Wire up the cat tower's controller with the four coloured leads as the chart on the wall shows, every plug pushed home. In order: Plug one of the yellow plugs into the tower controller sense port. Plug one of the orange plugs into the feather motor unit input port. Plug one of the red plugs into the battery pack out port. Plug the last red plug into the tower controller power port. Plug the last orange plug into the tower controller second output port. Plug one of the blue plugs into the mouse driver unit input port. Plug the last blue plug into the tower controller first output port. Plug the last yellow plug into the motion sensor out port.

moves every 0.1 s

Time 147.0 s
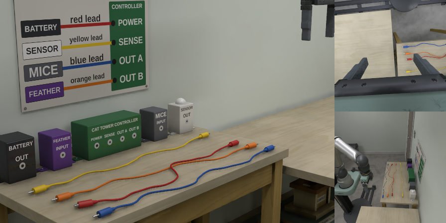C513 R591530586500600500429500429110e612454500

hold
B500504500
B500516500
B500531500
B500544500
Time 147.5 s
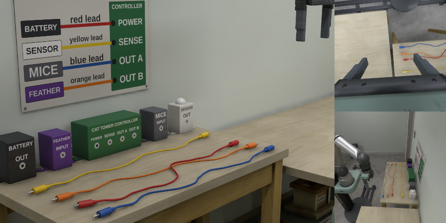C513 R587530581500600500429500429110e607454495

B500553500
B500556499
B500553499
B500546500
B500535500
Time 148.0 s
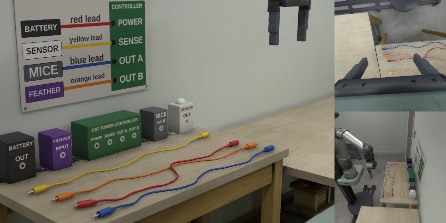C513 R565530559500600500429500429110e587454475

B500522500
hold
hold
hold
hold
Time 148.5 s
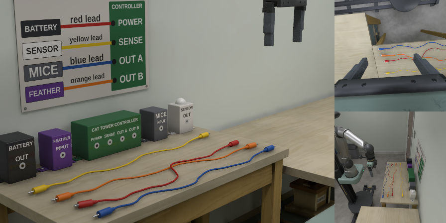C513 R562530557500600500429500429110e583454471

hold
hold
R493502498500500500460
R485506495500499500460
R471511491500496500460
R459516487501493501460
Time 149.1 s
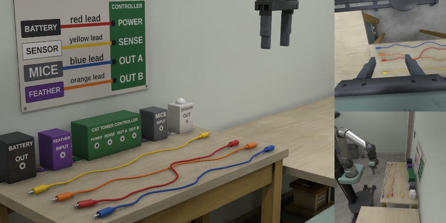C513 R555533555500600500431500428058e582454471

R449519483502488502468
R444520482502482503500
R443521482502479504500
R443522482502478504500
R443521481502478504500
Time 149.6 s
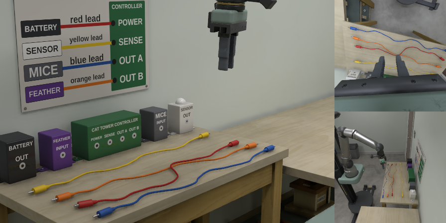C513 R525544546494600503459500409026e576455473

R442521481501478504500
R442521481501478505500
R443521482500478505500
R443520482500478505500
R442521481500478505500
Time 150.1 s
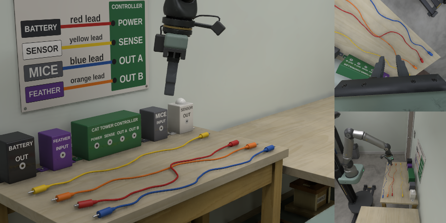C513 R496555537487599500496500400026e563460482

R443521480500479505500
R443521481499479505500
R443521481499478504500
R443521481499478504500
R444521480498478504500
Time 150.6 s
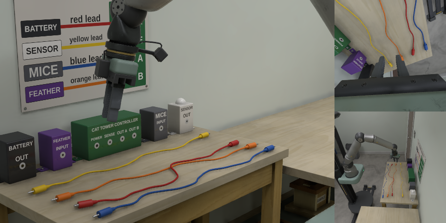C513 R460568525480598491541500409026e545473494

R444521480498478504500
R444523481498480504500
R447526482498482504500
R457532485498487503500
R469535490499493501500
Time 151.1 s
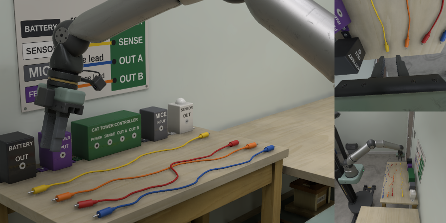C513 R432582515480596479571500429026e524495501

R484529496500497501500
R495520500
R501509501
R501503501
hold
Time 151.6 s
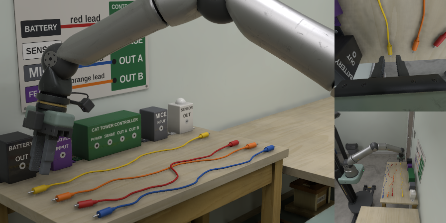C513 R427591514480596479573500431026e520502502

hold
R500500500
hold
R500503499
R499509499
R499514499
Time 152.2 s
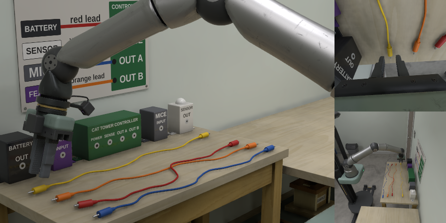C513 R427594514480596479572500431026e519503502

R499517499
R499517499
R500514500
R500509500
R500505501
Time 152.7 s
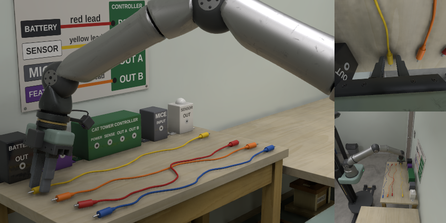C513 R427601514480596479572500431026e518507503

R500502500
hold
R500500500
R500500500500500500474
hold
hold
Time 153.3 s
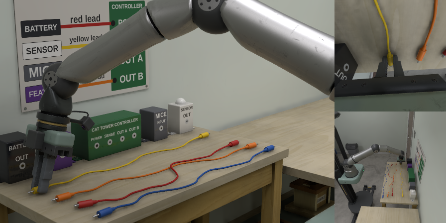C513 R427601514480596479572500431012e518507503

hold
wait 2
R500493500
R500483500500501500500
R500467500500504500500
R500455501500508499500
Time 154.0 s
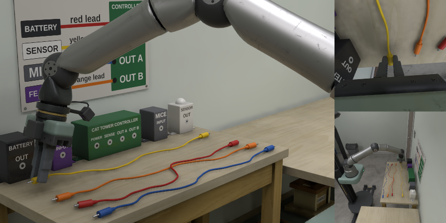C513 R427594514479596479570500429012e519503502

R502446502500515499500
R507444504500522500500
R523454511500525500500
R539469518500527500500
R550485522499528500500
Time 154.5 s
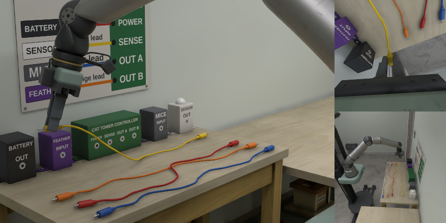C513 R437568519472596490536500407012e533482494

R554495523499527499500
R555500525500527499500
R554501527500527499500
R546505535500527499500
R535510544500527499500
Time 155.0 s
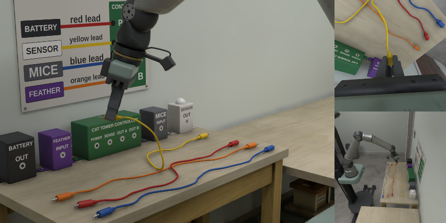C513 R466568533471596504484499401012e549468488

R518516552500527499500
R503519556500527500500
R493526555501527500500
R490530550501525500500
R488537538501518500500
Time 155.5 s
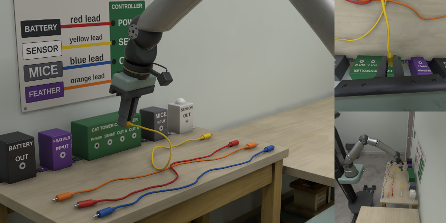C513 R469580562478596517437499422012e538479497

R489540525501511500500
R491532513501506500500
R494521506
R497509502
hold
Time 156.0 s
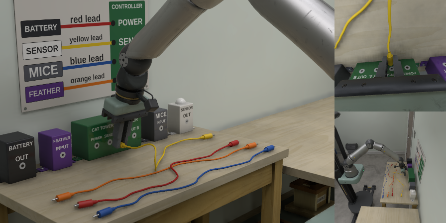C513 R465595570480596520429500430012e530490503

hold
hold
R498500500500499501500
R497500501
R497501503
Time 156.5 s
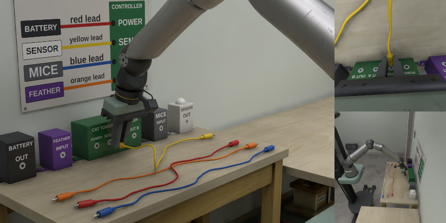C513 R464594570479596520429499429012e530490503

R496501504
R496500504
R496500504
R495500504
R494500504
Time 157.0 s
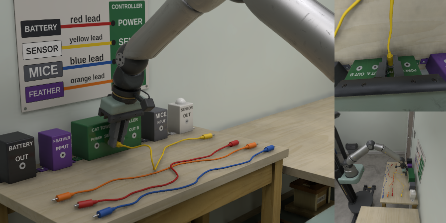C513 R463595572479596520429500429012e529493504

R494500505
R494500505
R493500506
R492500507
hold
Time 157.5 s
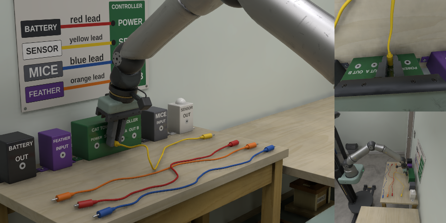C513 R461595574480596519429500429012e528495506

hold
hold
R497500502
R499500500
R500500499
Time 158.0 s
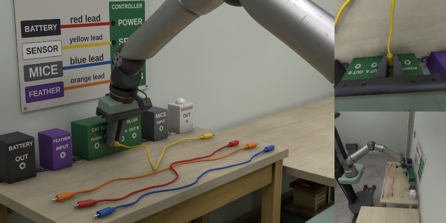C513 R461595574479596520429500429012e528494505

hold
hold
R501500499500500500514
hold
hold
R500500500
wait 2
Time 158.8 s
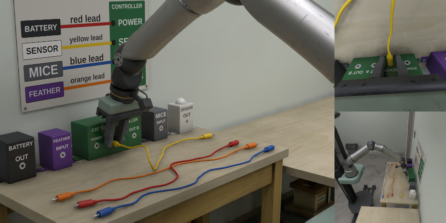C513 R461594573479596520429500429026e529494505

R502492498
R503484493500498500500
R500479477500493500500
R495478462500486500500
R488485451500475500500
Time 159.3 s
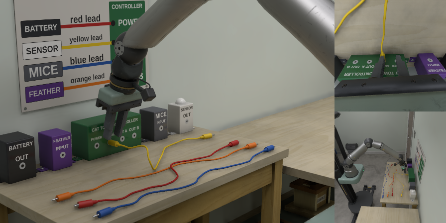C513 R461586564476595518438500422026e533486500

R484495448500466500500
R483500447500462500500
R483499446500462500500
R483500446500462499500e500500500
R483501445500461500500e497502500
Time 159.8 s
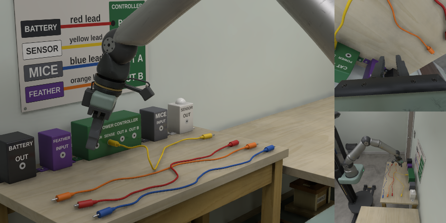C513 R451585534471596500504501400026e537481499

R484501445499462500500
R485501447499463500500
R485505450500468500500
R486509455500475500500
R491514471499486500500
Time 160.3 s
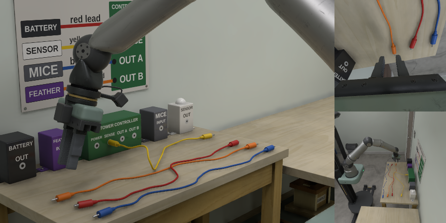C513 R443586508476596483560500420026e532485498

R497516489
R500511499500500500500
hold
hold
hold
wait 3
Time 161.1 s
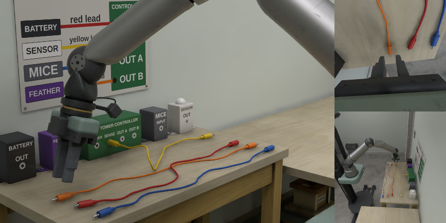C513 R441591503478596481566500425026e530488499

R501500501
hold
R500500500
hold
R500501500
R500506500
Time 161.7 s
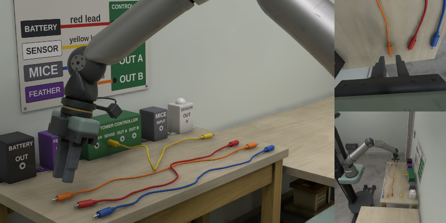C513 R442592503478596481566500424026e530488499

R500511499
R499516499
R499517500
R500515500
R500511500
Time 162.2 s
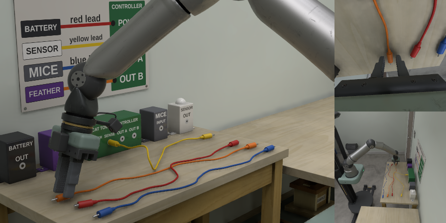C513 R442600503478596481566500425026e527492501

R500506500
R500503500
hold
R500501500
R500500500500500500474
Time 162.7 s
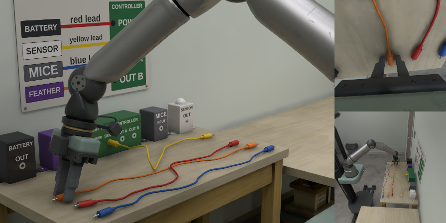C513 R441601503478596481566500425026e527492501

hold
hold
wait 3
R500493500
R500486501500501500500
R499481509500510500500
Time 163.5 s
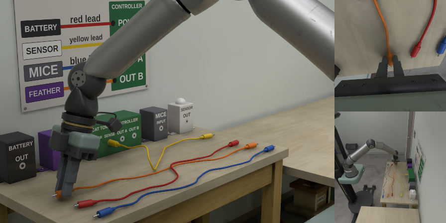C513 R441598503478596481565500424012e528491500

R498480518500521500500
R499485525500529500500
R499492528500533500500
R499496530501535500500
R499498531501536500500
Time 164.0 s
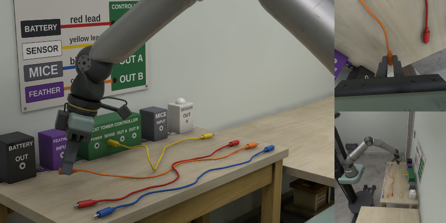C513 R441592517471596495516500401012e529485494

R499499531500536500500
R500500531500535500500
R500501530500535500500
R500501530501535500500
R500502530501531499500
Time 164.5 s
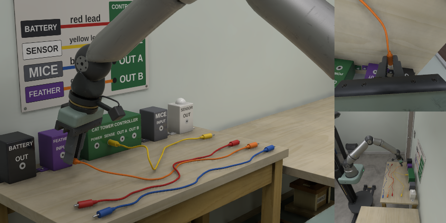C513 R441592534475596514450500414012e522488486

R498503529500526500500
R496507522500516500500
R495508514
R497505507
hold
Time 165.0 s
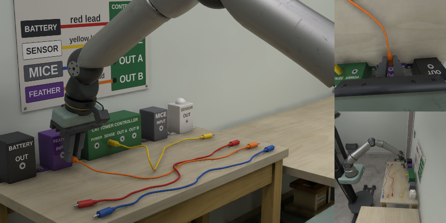C513 R440595544480596520430500429012e516495487

hold
hold
R499499500
R498499501498501498500
R498499502496501497500
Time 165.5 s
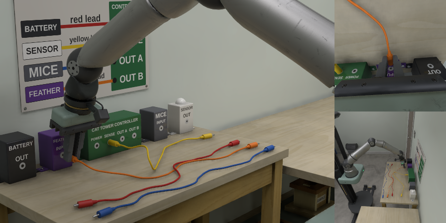C513 R439594544481596520429500429012e516496487

R497500503497500497500
R497500504499500499500
R496500503
R496500504
R495500504
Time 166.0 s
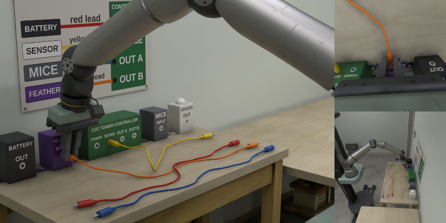C513 R438594546483597517429500430012e515499489

R494499505
R494499505
R494499505
R493499506
R492499507
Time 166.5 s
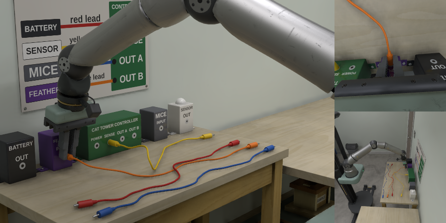C513 R436594548484597516429500430012e513502491

hold
hold
R496499502
R498499501
R499499500
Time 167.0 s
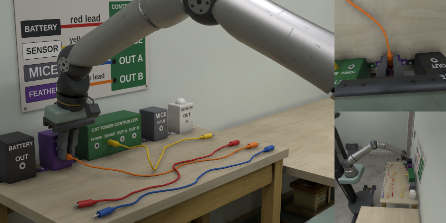C513 R436594548484597516429500430012e514502491

R500499499
hold
hold
R500499499500500500514
hold
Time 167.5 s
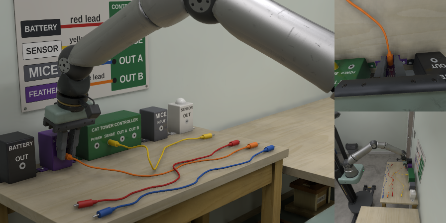C513 R436594548483597517429500430017e514501491

hold
hold
hold
hold
R502493498
R505485493500499500500
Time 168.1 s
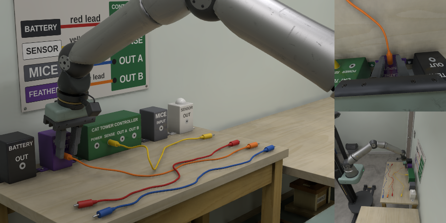C513 R436592547483597517429500429026e514500490

R511479480500492500500
R515479466500484501500
R516486456501474501500
R515495452501466501500
R515499451500463501500
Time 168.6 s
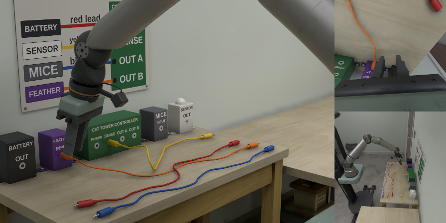C513 R443585529476597510460500408026e526483485

R516499451500462501500
R516500450500461501500
R516501450499462502500
R516505454499467502500
R514510459499474501500
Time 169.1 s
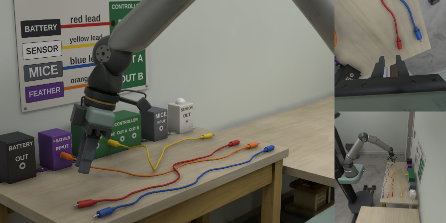C513 R452586499472596490534501406026e537475487

R508515474499485500500
R504516490
R501510498
R500503500500500500500
hold
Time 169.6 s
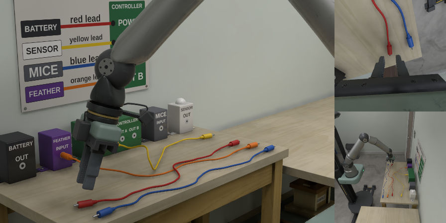C513 R454591494473596488543500410026e537476489

hold
R500506500
R500512500
R499516500
R500517500
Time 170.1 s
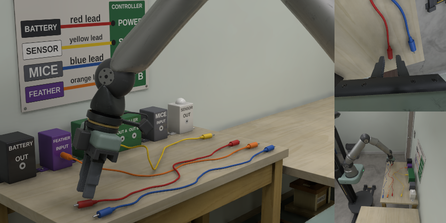C513 R454597494473596487543500409026e535478490

R500515500
R500511500
R500507500
R500504500
hold
